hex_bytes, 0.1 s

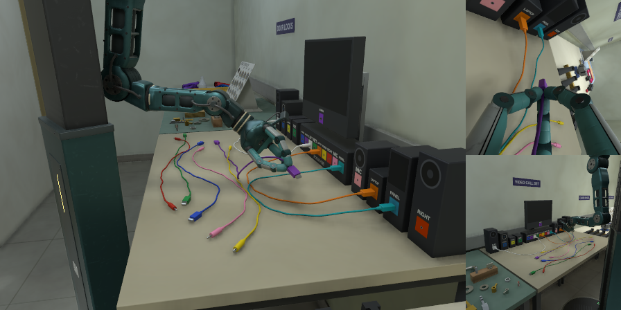R 113 265 748, 50 41 -76, -59 -48 -65, 2, tips 0 -10 153, 9 5 154, -6 4 152. Base. Camera 1210, -1 30 95, 100 3 0

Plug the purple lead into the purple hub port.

8947467AB8788847A1FFF800800800800800800800800800800800800
